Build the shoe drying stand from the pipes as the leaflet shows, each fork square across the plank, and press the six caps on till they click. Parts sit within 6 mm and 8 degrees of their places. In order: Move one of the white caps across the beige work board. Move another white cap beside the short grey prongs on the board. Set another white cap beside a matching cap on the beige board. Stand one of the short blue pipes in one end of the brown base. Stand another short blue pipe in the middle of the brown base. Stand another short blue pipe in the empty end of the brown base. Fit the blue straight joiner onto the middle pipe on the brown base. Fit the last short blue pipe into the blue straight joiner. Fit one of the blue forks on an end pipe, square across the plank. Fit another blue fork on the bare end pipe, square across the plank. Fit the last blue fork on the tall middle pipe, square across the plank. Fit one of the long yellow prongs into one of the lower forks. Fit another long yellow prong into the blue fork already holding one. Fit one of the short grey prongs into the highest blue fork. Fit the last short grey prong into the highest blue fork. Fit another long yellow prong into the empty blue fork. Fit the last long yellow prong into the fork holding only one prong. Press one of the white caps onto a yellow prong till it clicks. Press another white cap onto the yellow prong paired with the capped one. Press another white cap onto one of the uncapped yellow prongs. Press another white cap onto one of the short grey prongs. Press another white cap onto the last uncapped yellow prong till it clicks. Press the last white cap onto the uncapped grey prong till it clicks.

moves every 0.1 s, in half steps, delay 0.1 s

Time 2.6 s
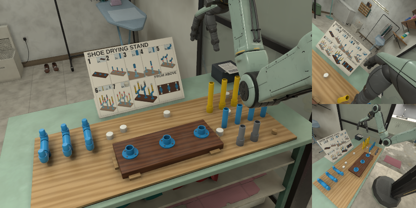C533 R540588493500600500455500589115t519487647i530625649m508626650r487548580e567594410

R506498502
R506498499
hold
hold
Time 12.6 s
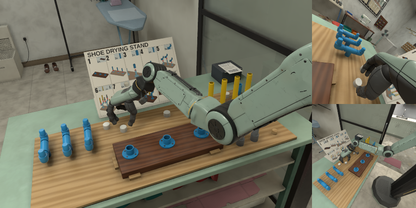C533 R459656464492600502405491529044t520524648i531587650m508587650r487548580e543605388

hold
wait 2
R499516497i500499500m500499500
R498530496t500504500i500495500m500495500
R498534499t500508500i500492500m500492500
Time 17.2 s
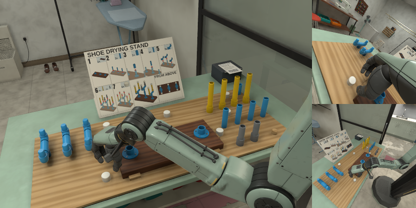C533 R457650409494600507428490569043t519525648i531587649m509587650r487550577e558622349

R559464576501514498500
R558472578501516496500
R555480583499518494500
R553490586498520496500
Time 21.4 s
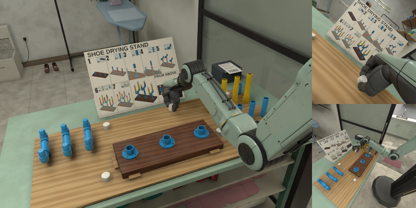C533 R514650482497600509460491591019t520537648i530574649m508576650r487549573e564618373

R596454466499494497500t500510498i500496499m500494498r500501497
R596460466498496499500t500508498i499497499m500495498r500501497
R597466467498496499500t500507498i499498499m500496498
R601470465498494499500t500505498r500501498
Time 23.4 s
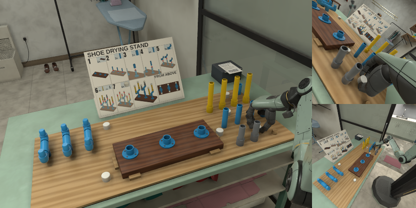C533 R591663452494600507438491578020t519536648i530574650m508576650r486551567e583624350

hold
Rt500507498
Rt500505499i500498500m500497499
Rt500502500i500499500m500499500
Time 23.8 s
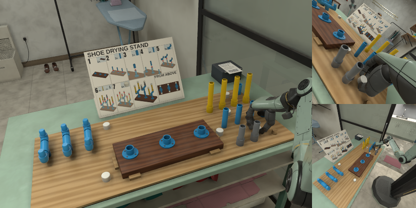C533 R591663452495600507438491578020t519535648i531574650m508576650r486551567e583624350

R500498500t501500500i500501500m500501500
R500496500t500499500
Ri500501500m500501500
R500496500t500499500i500501500m500501500
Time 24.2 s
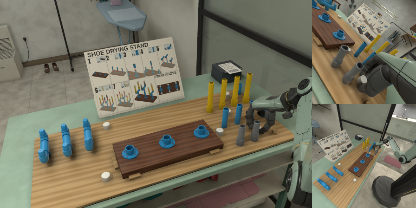C533 R591662452495600507438491578023t519534649i531575650m508577650r486551567e583624350

R500492500t500497500i500503500m500503500
R500476500t500494500i500508500m500507500r500499503
R498454499t500492500i500510500m500509500r500498507
R494428501500498500500i500508500r500497508
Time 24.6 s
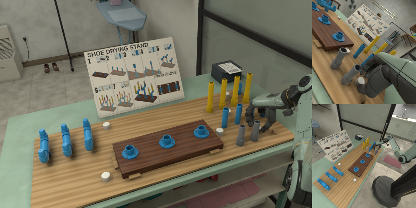C533 R591657452495600507439491578036t519528649i531583650m508584650r487550571e583624351

R486410503498496499500r500498507
R461412507499492497500r500500505
R434426511501490498500
R413450514500490500500r500500502
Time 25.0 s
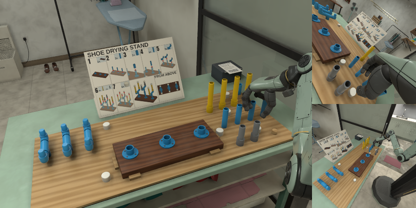C533 R583639453496600508435492575043t519525649i531587650m508587650r487549578e584623357

R400472512500492500500
R396486514500494500500
R395494516499494502500
R395500516501494503500
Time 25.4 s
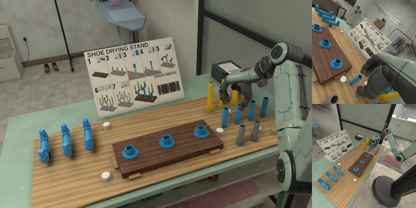C533 R561635456496600506431493572043t519525649i531587650m508587650r487548579e580622360

R395504516502496501500
R395506513502496501500
R395508513501496503500
R396508514
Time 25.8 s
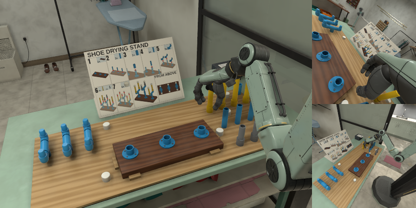C533 R537636459496600506429493570043t519525649i531587650m508587650r487548579e574621363

R396510514501498503500
R395512513
R395512516502498501500
R396514514501498503500
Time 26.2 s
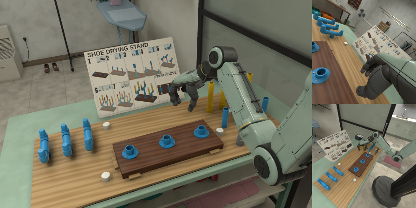C533 R514638462496600506428493569043t519525649i531587650m508587650r487548579e567620368

R396514514501498503500
R396516514501498503500
R396516514501498503500
R396518514502496501500
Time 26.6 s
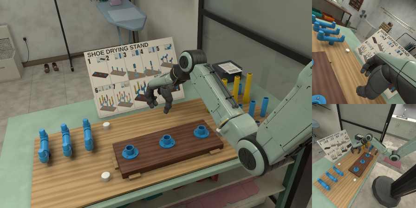C533 R491642465495600505427493568043t519525649i531587650m508587650r487548579e558616374

R395518513
R397520513501498503500
R397522513501498503500
R399524514503496502500
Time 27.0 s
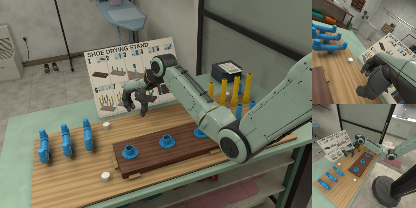C533 R468646467495600504425494566043t519525649i531587650m508587650r487548579e546610381

R398526511502496504500
R404530510501496503500
R410532509503496502500
R428530507503496502500
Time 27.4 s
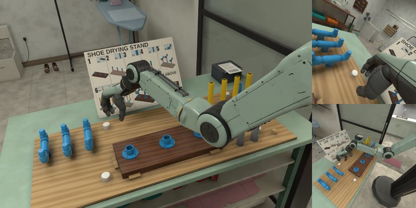C533 R447652469495600504423493563043t519525649i531587650m508587650r487548579e534601387

R452528504
R478518504
hold
hold
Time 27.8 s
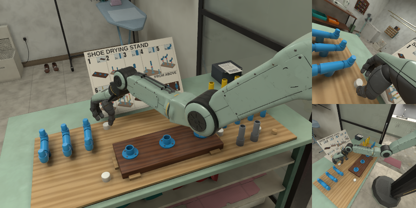C533 R440656469494600505422492562043t519525649i531587650m508587650r487548579e529597389

hold
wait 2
R500500500
R500502500t500502500m500498499
R500514500t500505500i500496500m500494499
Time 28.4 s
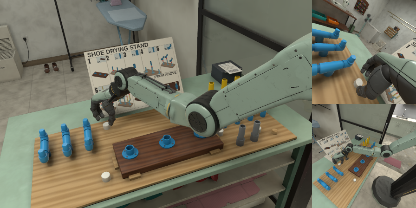C533 R440656469494600505422492563043t519525649i531587650m508587650r487548579e529597389

R500528500t500508500i500492500m500491500
R500532500t500510500i500490500m500490500
R500528500t501507498i499497499m500498499
R500516500t500499500i499500500m500499500
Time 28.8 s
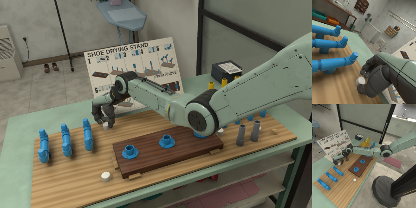C533 R440662470494600505422492563024t519534649i531578650m508577650r487548579e529596390

Rt500499500i500501500
R500500500t501513497i499493499m500492498r500500498
Rt503528491i499486496m499486494r500500496
Rt504534487i498483495m499483493
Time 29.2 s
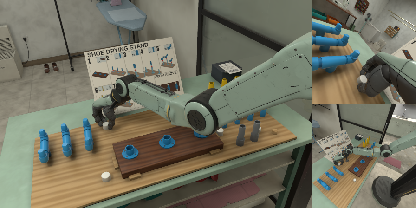C533 R440663469494600505422492563021t520537648i530577649m508576649r487548578e529596390

R500498500t503529489i498485496m499485494r500500496
R501480498500498500500t502526491m500487495r500500497
R503462492500496500500t502523492i498487496m500489496r500500497
R509454470500490500500t501519494i498490497m501491497r500501497
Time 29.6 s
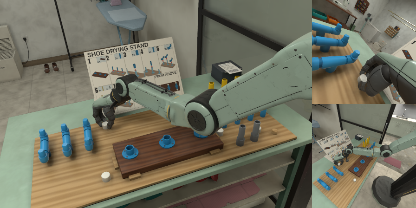C533 R440660469493600505422491562018t520538648i531576650m507575649r487548573e530597389

R515458445499482502500t501515495i498492497m501493497r500501497
R519464426499476502500t501512497i499494498m500494498r500501497
R523472412500470500500t501509497i499495498m500495498r500501497
R524482400500468500500t501509498i499495499r500501498
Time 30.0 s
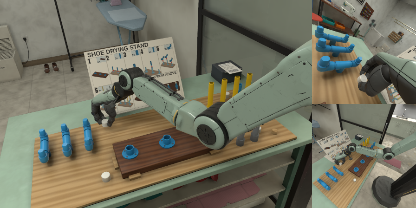C533 R444651456492600505414490550019t519537648i531576649m508575649r487549570e538607380

R524488398499468502500r500502499
R519494397500468500500t501512497i499494499r500502499
R510502396500472500500
R492516401498474499500t501511497i499495498
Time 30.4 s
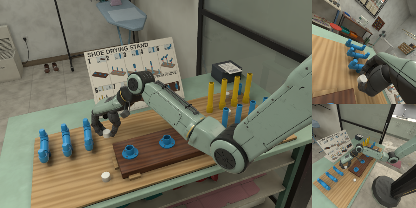C533 R448649434490599505405489528019t519537648i531576650m508575649r487552568e546615368

R468536415497472498500t501510497
R455546438495476497500i499496499m500496499
R466550468497484498500i499495499
R482544488498490499500t501512497i499494499m500495498
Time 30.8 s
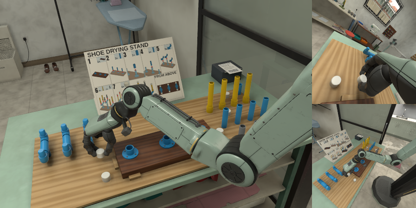C533 R442657417491600502401491511019t520537648i531576649m508575650r487552567e544615365

R495534497
R501520498t501511497
R503510499t501510497
hold
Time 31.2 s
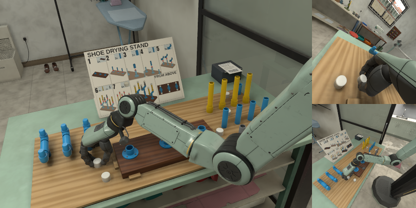C533 R441663416491600501401491508019t519537648i531576650m508575649r487552567e544615365

Ri498495498m500496498
hold
hold
Rt502513496i499493498m500494498
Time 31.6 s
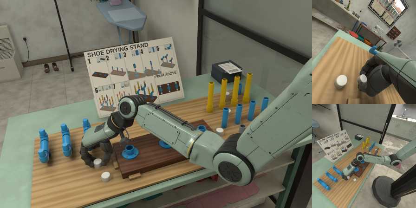C533 R441663416491600501401491508019t520537648i530576649m508576649r487552567e544615365

Rt502515496i499492498m500493498
Rt502516496i499491498
hold
Rt502514496i498492498
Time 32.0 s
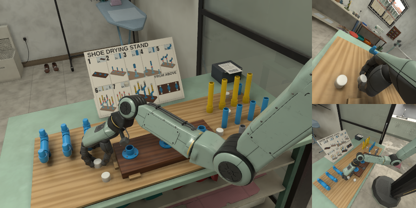C533 R441663417491600501401491508019t520538648i531576650m508575649r487552567e544615365

Rt502512497i498493498m500494498
Rt501509497i499495498m500496498
R502500501t500503499i500498499m500498499
Rt499500500i501500500m500501500
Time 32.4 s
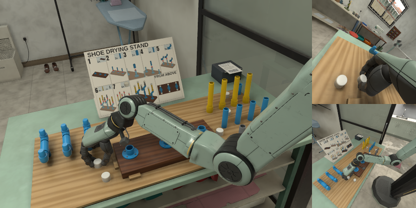C533 R441663417491600501401491508019t520537648i531576649m508576649r487552567e544615365

R500498500t500499500i500501500
R500496500m500501500
R500494500t500499500i499501500m500501500
R500492500t500498500i500503500m500503500
